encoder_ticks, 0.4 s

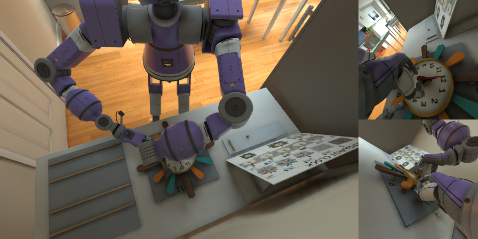R joints 41 62 -64 113 141 -12 -101, 355 -85 18, 21 48 -85, 35 78 52, 0, tips 33 78 95, 29 110 121, 5 40 64, -10 37 58. L joints 102 9 -106 81 98 -104 -153, 397 45 60, 0 0 -100, 68 -73 0, 14, tips 17 -26 106, 17 -68 108, 7 -43 73, -10 -41 64. Torso joints 458. Base. Camera 625 34 785, -48 3 -88, 0 100 3
2510,2753,1321,3332,3654,1912,896,0,33,78,95,29,110,121,5,40,64,-10,37,58,3204,2151,843,2973,3166,865,313,14,17,-26,106,17,-68,108,7,-43,73,-10,-41,64,458,0,0,2048

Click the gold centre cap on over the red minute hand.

2563,2752,1259,3334,3628,1944,933,0,33,78,95,28,114,120,5,40,64,-10,37,58,3216,2169,853,2998,3175,855,325,14,17,-26,106,17,-67,107,7,-43,74,-10,-40,66,458,0,0,2048
